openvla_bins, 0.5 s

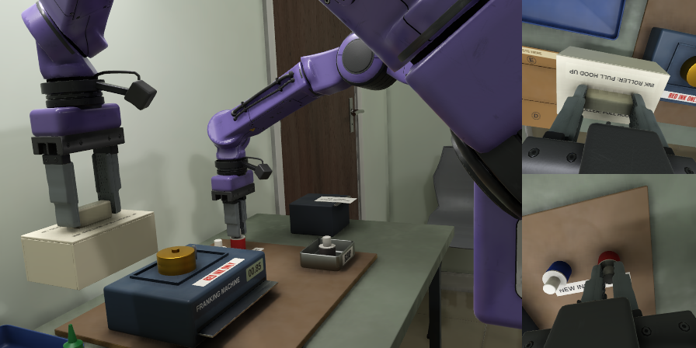R -52 119 1095, 7 98 17, 49 -18 85, 14. L -205 42 612, 7 98 17, 47 -18 86, 55. Base. Camera 1154, -7 -98 -17

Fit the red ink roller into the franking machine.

116 73 84 128 128 128 1 128 128 128 128 128 128 122 128 128 128
